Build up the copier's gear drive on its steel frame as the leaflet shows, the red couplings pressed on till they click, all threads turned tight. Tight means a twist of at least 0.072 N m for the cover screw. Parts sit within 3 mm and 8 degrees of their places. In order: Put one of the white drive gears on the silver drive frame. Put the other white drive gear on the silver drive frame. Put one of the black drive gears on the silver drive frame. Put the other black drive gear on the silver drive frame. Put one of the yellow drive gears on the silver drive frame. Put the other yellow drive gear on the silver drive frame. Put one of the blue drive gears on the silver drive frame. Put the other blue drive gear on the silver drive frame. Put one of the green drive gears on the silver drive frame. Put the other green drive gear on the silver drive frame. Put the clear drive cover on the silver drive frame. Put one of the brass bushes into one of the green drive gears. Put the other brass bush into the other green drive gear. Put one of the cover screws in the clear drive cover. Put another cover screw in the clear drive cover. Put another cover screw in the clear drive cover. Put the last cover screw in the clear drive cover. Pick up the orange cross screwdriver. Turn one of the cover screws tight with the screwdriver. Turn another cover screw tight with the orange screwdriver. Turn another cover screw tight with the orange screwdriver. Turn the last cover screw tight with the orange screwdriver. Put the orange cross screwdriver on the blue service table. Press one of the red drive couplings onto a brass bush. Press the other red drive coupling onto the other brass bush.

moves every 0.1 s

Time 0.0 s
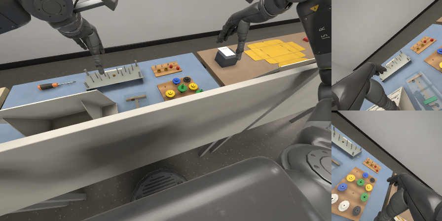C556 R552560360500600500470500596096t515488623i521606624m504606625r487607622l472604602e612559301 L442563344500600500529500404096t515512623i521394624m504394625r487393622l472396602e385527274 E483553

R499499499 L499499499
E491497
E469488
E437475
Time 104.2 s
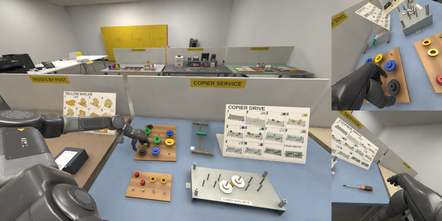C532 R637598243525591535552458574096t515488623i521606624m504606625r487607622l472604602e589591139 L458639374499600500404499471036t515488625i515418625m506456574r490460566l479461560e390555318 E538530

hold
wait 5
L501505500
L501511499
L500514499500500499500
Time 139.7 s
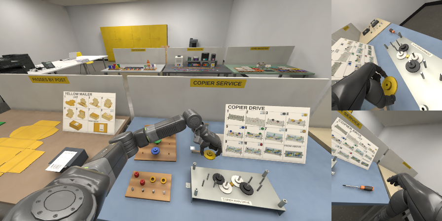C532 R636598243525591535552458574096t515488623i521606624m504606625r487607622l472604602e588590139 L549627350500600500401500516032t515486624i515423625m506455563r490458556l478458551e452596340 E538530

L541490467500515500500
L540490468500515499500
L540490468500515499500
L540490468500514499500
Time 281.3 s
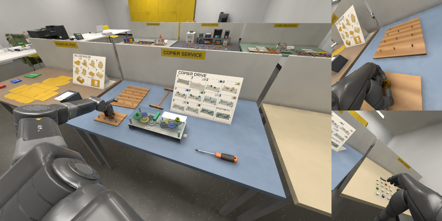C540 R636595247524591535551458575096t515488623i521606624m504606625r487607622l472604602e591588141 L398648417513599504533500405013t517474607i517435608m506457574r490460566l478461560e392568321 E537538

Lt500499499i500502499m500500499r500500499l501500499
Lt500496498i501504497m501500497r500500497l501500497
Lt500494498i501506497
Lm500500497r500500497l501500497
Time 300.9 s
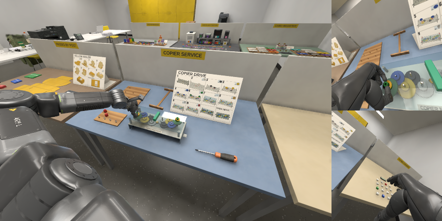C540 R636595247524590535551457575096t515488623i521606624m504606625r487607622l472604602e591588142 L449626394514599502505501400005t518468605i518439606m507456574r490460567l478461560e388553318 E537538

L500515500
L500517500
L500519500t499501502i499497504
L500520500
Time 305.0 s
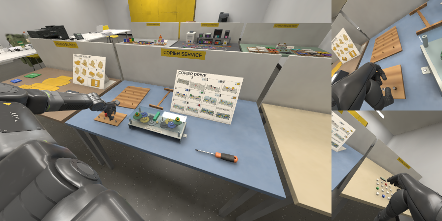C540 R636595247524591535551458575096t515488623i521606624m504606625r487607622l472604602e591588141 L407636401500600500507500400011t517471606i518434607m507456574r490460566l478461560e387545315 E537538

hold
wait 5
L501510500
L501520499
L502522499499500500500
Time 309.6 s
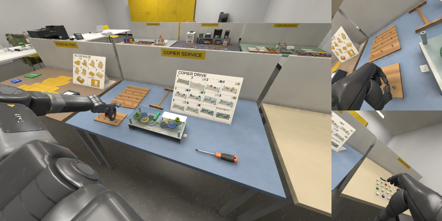C540 R636595247524591535551458575096t515488623i521606624m504606625r487607622l472604602e591588141 L407639401500600499507499400000t517465607i519446608m507456568r490459560l479459555e387547315 E537538

L502477500
L504472498
L512474491
L524481483
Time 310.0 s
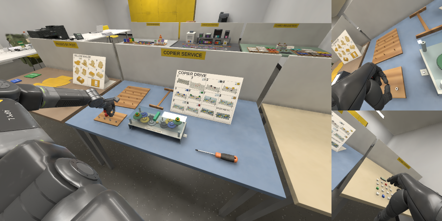C540 R636595247524591535551458575096t515488623i521606624m504606625r487607622l472604602e591588141 L409630399500600499507499400000t517465607i519446608m507456568r490459560l479459555e387540313 E537538

L535488476
L542492471
L544495469
L545496468t500497498
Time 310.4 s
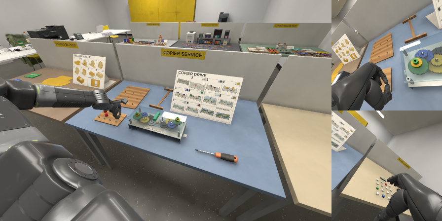C540 R636595247524591535551458575096t515488623i521606624m504606625r487607622l472604602e591588141 L424626388500600500507500400000t517465607i519446608m507456568r490459560l479459555e386536310 E537538

L545496468i501503498m500500499r500499499
L546496468t501495498i501504498m500500498r500499498l500500499
L545496468l500500498
L546497469m500500498r500499498
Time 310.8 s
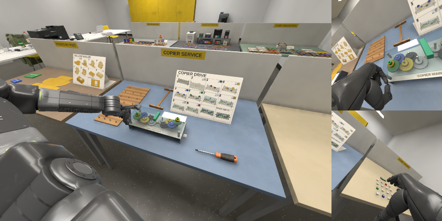C540 R636595247524591535551458575096t515488623i521606624m504606625r487607622l472604602e591588141 L443624375500600500507500400000t518465607i519446608m507456566r490458559l479459554e386539311 E537538

L547497475499500500500
L550496481l500499499
L553496488t500496498
L555496492t500497498
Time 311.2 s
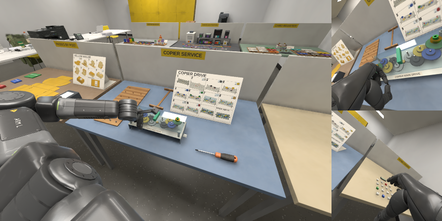C540 R636595247524591535551458575096t515488623i521606624m504606625r487607622l472604602e591588142 L463622366500600500507500400000t518465607i519446608m507456565r490458558l478459552e390558320 E537538

L554497494t500496498l501500501
L555496495t500497498i500503498m500500501r500500501l501501501e550560528
L555497494m500500502r500501502l500501502
L556496494
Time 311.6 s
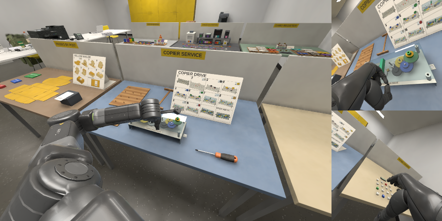C540 R636595247524591535551458575096t515488623i521606624m504606625r487607622l472604602e591588141 L485621363500600499507499400000t517465606i519446608m507456566r490458559l479459553e408583331 E537538

L555497494499500500500
L553496495
L543498496
L531501497
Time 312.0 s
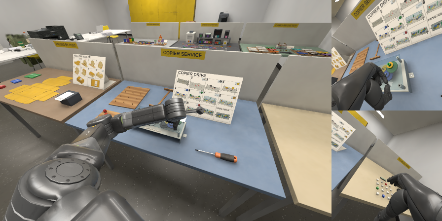C540 R636595247524591535551458575096t515488623i521606624m504606625r487607622l472604602e590588141 L505619361500600498507498400000t517465606i519446608m507456567r490459560l478460554e431594337 E537538

L515504498
L505505500
L500505501
hold
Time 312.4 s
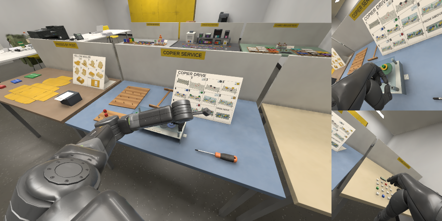C540 R636595247524591535551458575096t515488623i521606624m504606625r487607622l472604602e590588141 L510621360500600499507499400000t517465606i519446608m507456567r490459560l478460554e436595337 E537538

L499501500
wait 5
L499500501
hold
hold
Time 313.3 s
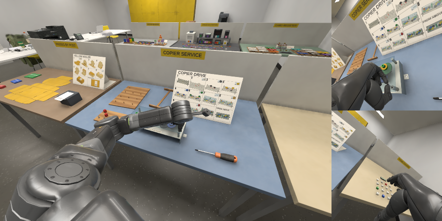C540 R636595247524591535551458575096t515488623i521606624m504606625r487607622l472604602e590588141 L509622360500600499507499400000t517465606i519446608m507456567r490459560l478460554e435596337 E537538

L499500500
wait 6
L499501501499501500500
L498502501
L498504500499500499500
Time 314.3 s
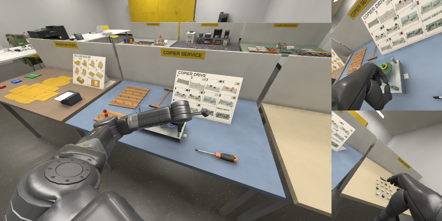C540 R636595247524591535551458575096t515488623i521606624m504606625r487607622l472604602e590588141 L509622360500600498506498400000t517465606i519446608m507456567r490459560l478460554e435596337 E537538

L499504500
L500503501
L500502501
L500502500
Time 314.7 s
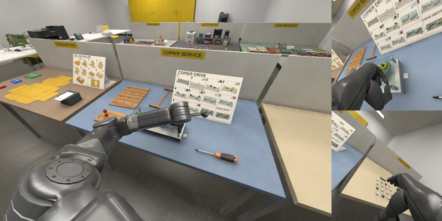C540 R636595247524591535551458575096t515488623i521606624m504606625r487607622l472604602e590588141 L509624360501600497507497400000t517465606i519446608m507456567r490459560l478460554e434596336 E537538

hold
L500501501
L499501501
hold
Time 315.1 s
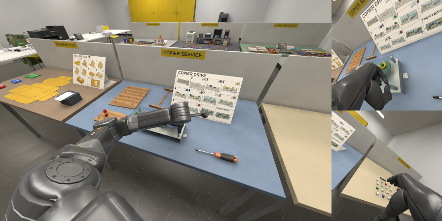C540 R636595247524591535551458575096t515488623i521606624m504606625r487607622l472604602e590588141 L509624360501600497507497400000t517465606i519446608m507456567r490459560l478460554e434596336 E537538

L499501500
L500501500
L500502500
hold
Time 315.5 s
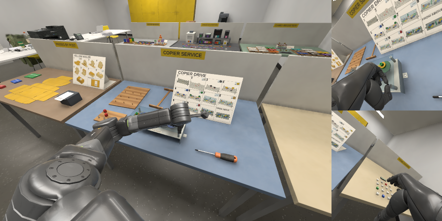C540 R636595247524591535551458575096t515488623i521606624m504606625r487607622l472604602e590588141 L509625360501600497507497400000t517465606i519446608m507456567r490459560l478460554e434597336 E537538

L499501501
L500501501
L500501501
L500502500
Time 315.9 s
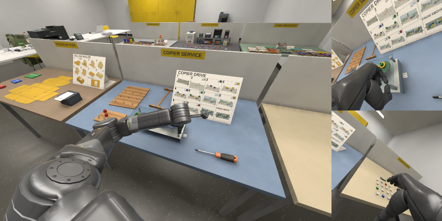C540 R636595247524591535551458575096t515488623i521606624m504606625r487607622l472604602e590588141 L509625360501600497507497400000t517465606i519446608m507456567r490459560l478460554e434597336 E537538

L499500501
hold
hold
hold
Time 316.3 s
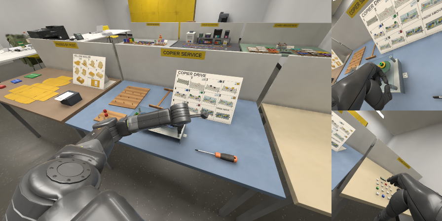C540 R636595247524591535551458575096t515488623i521606624m504606625r487607622l472604602e590588141 L509625360501600497507497400000t517465606i519446608m507456567r490459560l478460554e434597336 E537538

hold
hold
L500499500
L500498500t500498499m500500501r500500501
hold
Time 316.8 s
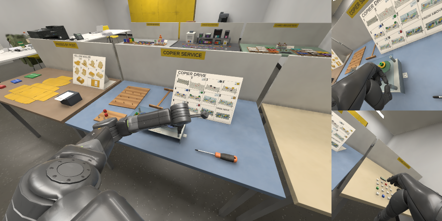C540 R636595247524591535551458575096t515488623i521606624m504606625r487607622l472604602e590588141 L509625360501600497507497400000t517465606i519446608m507456567r490459560l478460554e434597336 E537538

L499499500
hold
hold
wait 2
L500501501
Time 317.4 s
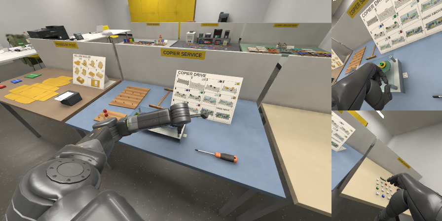C540 R636595247524591535551458575096t515488623i521606624m504606625r487607622l472604602e590588141 L509625360501600497507497400000t517465606i519446608m507456568r490459560l478460554e434597336 E537538

L500502501
L500503500
L500500501
L499499500
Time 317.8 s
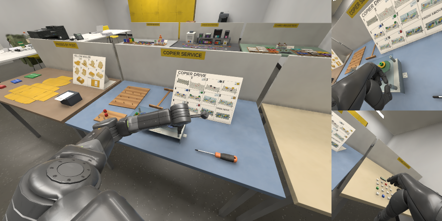C540 R636595247524591535551458575096t515488623i521606624m504606625r487607622l472604602e590588141 L509625360501600497507497400000t517465606i519446608m507456568r490459560l478460554e434597336 E537538

hold
hold
L500500501
hold
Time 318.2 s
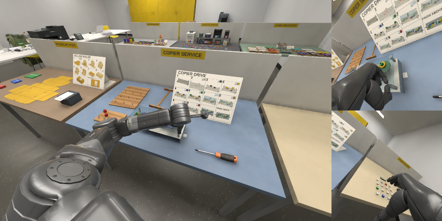C540 R636595247524591535551458575096t515488623i521606624m504606625r487607622l472604602e590588141 L509625360501600497507497400000t517465606i519446608m507456568r490459560l478460554e434597336 E537538

hold
L499499501
hold
L500498501501500500500
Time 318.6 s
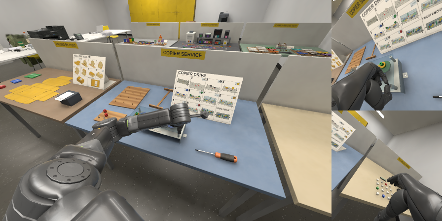C540 R636595247524591535551458575096t515488623i521606624m504606625r487607622l472604602e590588141 L509625360501600497507497400000t517465606i519446608m507456568r490459560l478460554e434597336 E537538

hold
L501499500
hold
hold
L500500501
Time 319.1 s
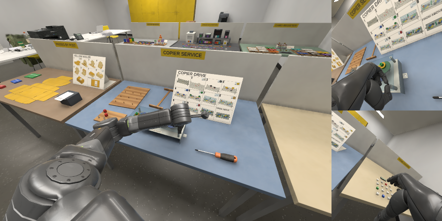C540 R636595247524591535551458575096t515488623i521606624m504606625r487607622l472604602e590588141 L509625360501600498507498400000t517465606i519446608m507456568r490459560l478460554e434597336 E537538

L500501501
L500502501
hold
L499502500
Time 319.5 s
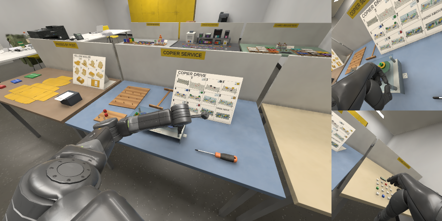C540 R636595247524591535551458575096t515488623i521606624m504606625r487607622l472604602e590588141 L509626360501600498507498400000t517465606i519447608m507456568r490459560l478460554e434597336 E537538

L499502500
hold
L500501501
L500502501
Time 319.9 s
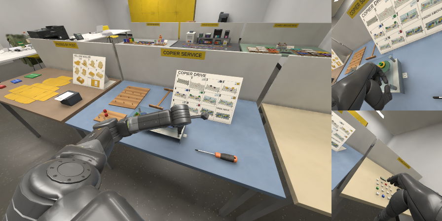C540 R636595247524591535551458575096t515488623i521606624m504606625r487607622l472604602e590588141 L509626360501600498507498400000t517465606i519447607m507456568r490459560l478460554e434597336 E537538

hold
L500502500
L500500501
hold
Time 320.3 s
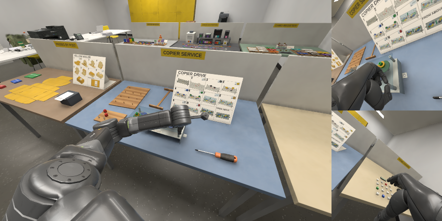C540 R636595247524591535551458575096t515488623i521606624m504606625r487607622l472604602e590588141 L509627360501600498507498400000t517465606i519447607m507456568r490459560l478460554e434598335 E537538

hold
hold
hold
hold
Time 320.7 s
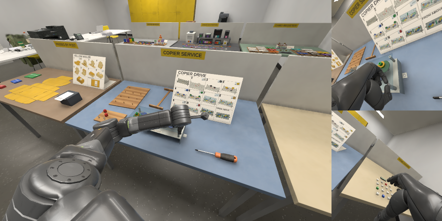C540 R636595247524591535551458575096t515488623i521606624m504606625r487607622l472604602e590588141 L509627360501600498507498400000t517465606i519447607m507456568r490459560l478460554e434598335 E537538

L500500500499508500500
L500500500499515500500
L500500500499519500500
L500500500500518500500
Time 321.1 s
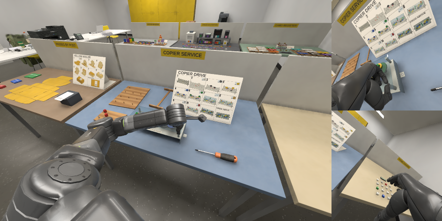C540 R636595247524591535551458575096t515488623i521606624m504606625r487607622l472604602e590588141 L510627360500600497486497401000t517465606i519447607m507456568r490459560l478460554e429596335 E537538

L500500500500512500500t500499500i500501500
Lt500501500i500499500
Lt500502500i500498500
Lt500503500i500497500
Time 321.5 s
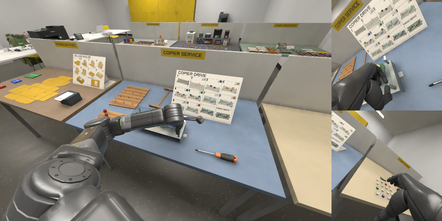C540 R636595247524591535551458575096t515488623i521606624m504606625r487607622l472604602e590588141 L510627360500600497479497402001t517466606i519445607m507456568r490459560l478460554e427594335 E537538

Lt500504500i499494500m500500501r500500501l500500501
Lt500505501i499491500m500500503r500500502l501501502
Lt500502500m499501505r500501503l501502503
Lr500501503l501501503
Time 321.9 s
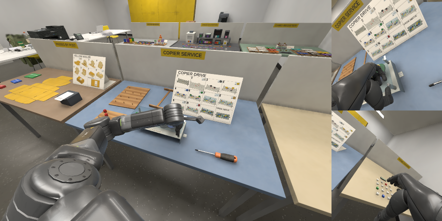C540 R636595247524591535551458575096t515488623i521606624m504606625r487607622l472604602e590588141 L510627360500600497479497402009t517470606i518436607m506457572r490459563l479461557e427594335 E537538

Lm500500503r500501503l500500502
Lt500501500i499499500l500500502
L500499501
L500497501l500500501
L500493501
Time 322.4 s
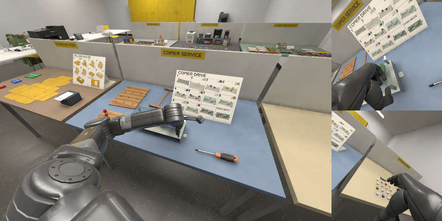C540 R636595247524591535551458575096t515488623i521606624m504606625r487607622l472604602e590588141 L510626360500600497479497402010t517471606i518435607m507456574r491460565l479461559e427594335 E537538

L500490500
L500490500
L500492500
L499495501
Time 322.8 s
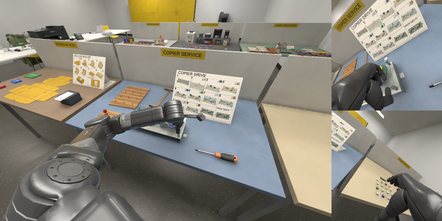C540 R636595247524591535551458575096t515488623i521606624m504606625r487607622l472604602e590588141 L510623360500600497479497402010t517471606i517435607m507456574r491460565l479461560e427593336 E537538

hold
hold
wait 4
L500495500500501500500t500502500i500498500
L500492500500503500500
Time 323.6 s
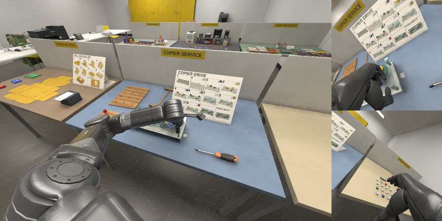C540 R636595247524591535551458575096t515488623i521606624m504606625r487607622l472604602e590588141 L509622360500600497479497402011t517472606i517435607m507456574r491460565l479461560e427593336 E537538

L500493501500509499500i500499500
L500497501500516499500
L500499501500519500500
L500499500500520500500
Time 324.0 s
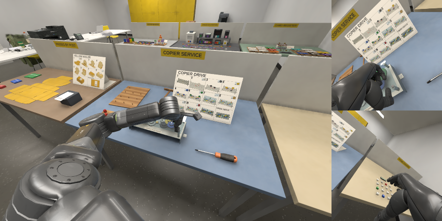C540 R636595247524591535551458575096t515488623i521606624m504606625r487607622l472604602e590588141 L510620360500600498461498408013t517473606i517433608m507456574r491460565l479461560e423590336 E537538

L500499500500520500500
L500499501500520500500
L500499501500519500500
L501499501500519500500
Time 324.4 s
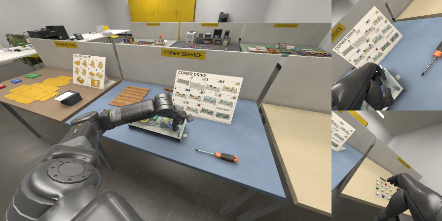C540 R636595247524591535551458575096t515488623i521606624m504606625r487607622l472604602e590588141 L510620360498600498437497422013t517473606i517433608m507456574r491460565l479461560e418587335 E537538

L500499500500519500500e489489499
L501499500500520499500
L500499501500520499500
L500499500499519500500
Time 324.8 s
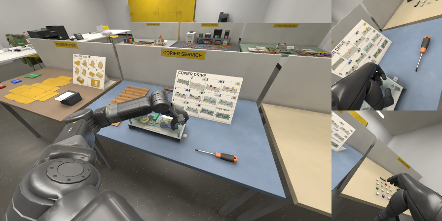C540 R636595247524591535551458575096t515488623i521606624m504606625r487607622l472604602e590588141 L510620360498600499418498443013t517473606i517433608m507456574r491460565l479461560e414584334 E537538

L500499501500519500500
L501499501500519500500
L501499500500519500500
L501499500500520500500
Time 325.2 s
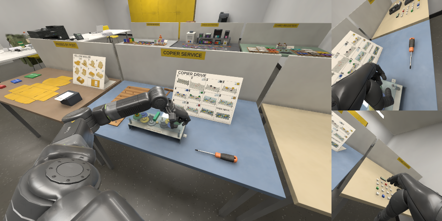C540 R636595247524591535551458575096t515488623i521606624m504606625r487607622l472604602e590588141 L510619360497600499406497467013t517473606i517433608m507456574r491460565l479461560e414583335 E537538

L500499500500520500500
L500499500500520500500
L500499500500520500500
L500499500500519500500
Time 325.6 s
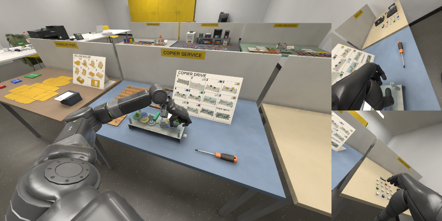C540 R636595247524591535551458575096t515488623i521606624m504606625r487607622l472604602e590588141 L510619360497600500400497495013t517473606i517433608m507456574r491460565l479461560e416583335 E537538

L501499500500519500500
L501499500500520500500
L500499501500520500500
L500500501500519500500
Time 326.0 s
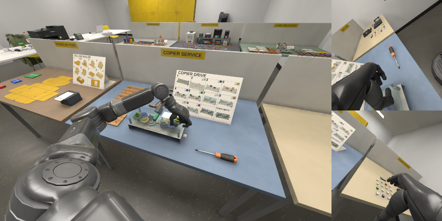C540 R636595247524591535551458575096t515488623i521606624m504606625r487607622l472604602e590588141 L511619360497600501403497522013t517473606i517433608m507456574r491460565l479461560e420584337 E537538

L500502500500515500500
L500504500500510500500
L500506500500505501500
L500506500
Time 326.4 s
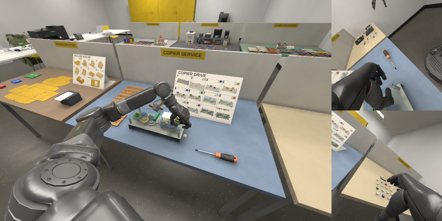C540 R636595247524591535551458575096t515488623i521606624m504606625r487607622l472604602e590588141 L511620360497600501407497538013t517473606i517433608m507456574r491460565l479461560e423585338 E537538

L500505500
hold
hold
hold
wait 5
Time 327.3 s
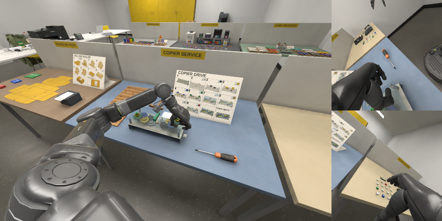C540 R636595247524591535551458575096t515488623i521606624m504606625r487607622l472604602e590588141 L511622360497600501407497538013t517473606i517433608m507456574r491460565l479461560e423586338 E537538

L499504501
L499508501
L500510500
L500508500
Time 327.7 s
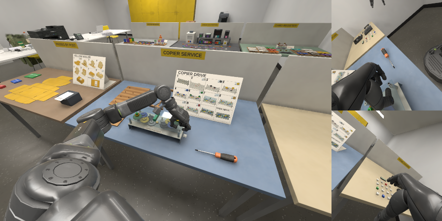C540 R636595247524591535551458575096t515488623i521606624m504606625r487607622l472604602e590588141 L511625360497600501407497538013t517473606i517433608m507456574r491460565l479461560e423586337 E537538

L500507500
L500505500
L500503500
L500501500
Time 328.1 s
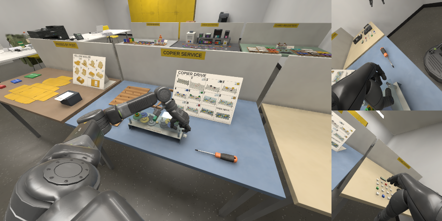C540 R636595247524591535551458575096t515488623i521606624m504606625r487607622l472604602e590588141 L511627360497600501407497538013t517473606i517433608m507456574r491460565l479461560e423587337 E537538

hold
L500500500t500497500i500503500
Lt500495500i500505500
hold
Li500505500
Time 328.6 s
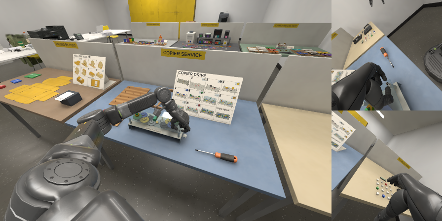C540 R636595247524591535551458575096t515488623i521606624m504606625r487607622l472604602e590588141 L511627360497600501407497538007t517469606i518437608m507456574r491460565l479461560e423587337 E537538

Lt500498500i500505500
Li500505500
Lt500498500i500505500
Lt500497500i500505500
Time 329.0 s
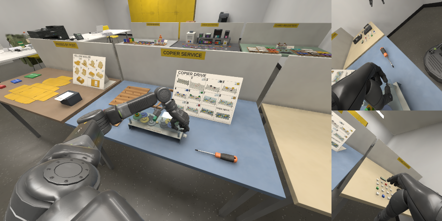C540 R636595247524591535551458575096t515488623i521606624m504606625r487607622l472604602e590588141 L511627360497600501407497538002t517466606i518443608m507456574r491460565l479461560e423587337 E537538

Lt501500500i501505500
Li500501499
Lt501498499i501502498m500500498r500499499l500500498
Lm500500497r500500497l501500497
Lt500497499i500503499m500500497
